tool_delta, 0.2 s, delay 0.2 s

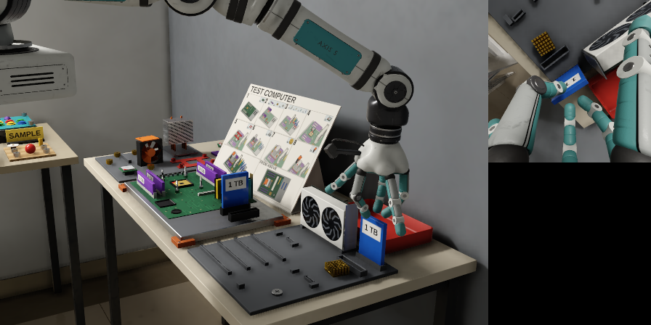R 262 428 1078, -4 100 6, 88 0 47, 25, tips 0 -21 146, 107 -35 135, 12 17 147, -12 17 147, -113 -37 129. Base. Camera 555, 0 29 96, 100 0 0

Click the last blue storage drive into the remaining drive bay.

R502500500500500500500t500500500i503499497m500500500r500500499l499500499
